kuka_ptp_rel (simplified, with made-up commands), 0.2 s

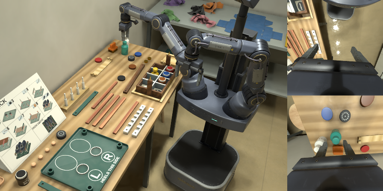R joints 105 36 13 36 -5 88 -18, -31 -788 136, 0 0 -100, 98 19 0, 52. L joints -45 33 10 64 -17 100 54, 370 -72 321, 0 0 -100, 0 100 0, 110. Torso joints 448. Base. Camera 1496 424 1175, -65 -43 -63, -59 81 5

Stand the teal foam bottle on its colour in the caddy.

R: PTP_REL {A1 -0.49, A2 0.62, A3 -0.21, A4 1.90, A5 -0.08, A6 -2.52, A7 0.48}
